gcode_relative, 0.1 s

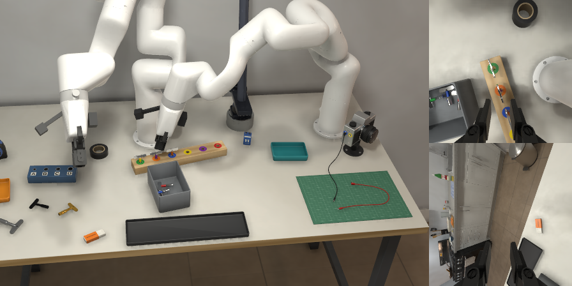R 473 -540 271, 74 5 -67, -65 -20 -73, 31. L 211 -304 109, -2 -26 -97, -100 9 0, 30. Camera 1741 -402 1309, -77 14 -62, 14 99 4

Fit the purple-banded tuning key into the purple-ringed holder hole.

T2 G91 G1 X0.2 Y-1.5 Z-7.5 A0.0 B0.0 C0.3 S25.8
